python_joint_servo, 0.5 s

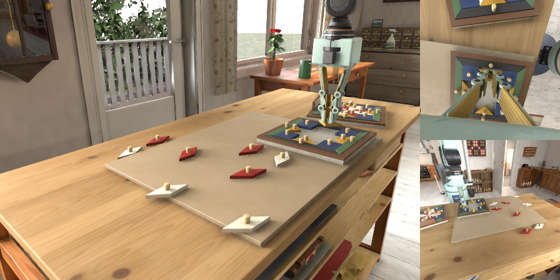R joints -13 27 135 -1 19 104, 541 114 903, 0 0 -100, -100 1 0, 11. Torso joints 84. Camera 152 1123 1198, 63 -70 -35, -75 -67 -2
arm.servo_j([-0.221, 0.465, 2.353, -0.011, 0.326, 1.808])
arm.gripper.move(0.011)
torso.move(0.084)

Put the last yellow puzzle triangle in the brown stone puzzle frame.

arm.servo_j([-0.220, 0.490, 2.362, -0.012, 0.290, 1.807])
arm.gripper.move(0.000)
